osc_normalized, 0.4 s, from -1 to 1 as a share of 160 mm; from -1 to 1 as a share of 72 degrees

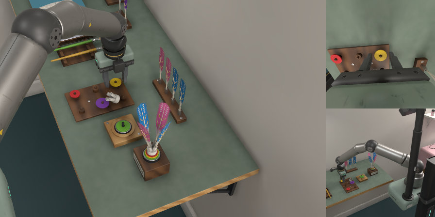R 524 454 851, 0 0 -100, 100 2 0, 50. Camera 222 -488 1873, 30 58 -76, 92 -40 5

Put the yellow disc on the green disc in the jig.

[-0.001, 0.001, 0.001, 0.000, 0.000, 0.000, 0.56]
